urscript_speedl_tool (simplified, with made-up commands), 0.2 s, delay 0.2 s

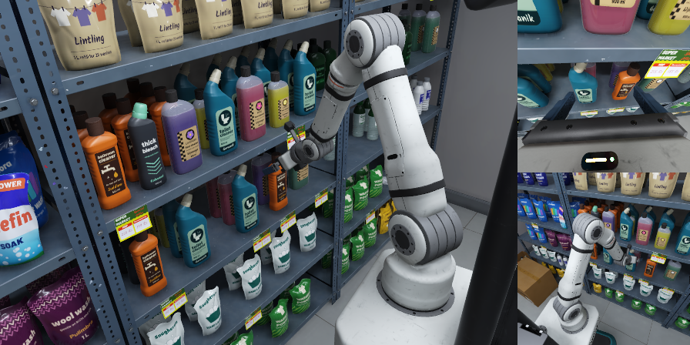R 28 622 1171, -48 57 67, 74 -16 66, 110. Base. Camera 921, -3 49 87, 100 6 0

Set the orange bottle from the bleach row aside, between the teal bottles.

speedl(in_tool([-0.006, -0.104, 0.004, 0.21, 0.24, 0.17]), a=5)
rq_move(0)
set_base([0.000, 0.000, 0.00])
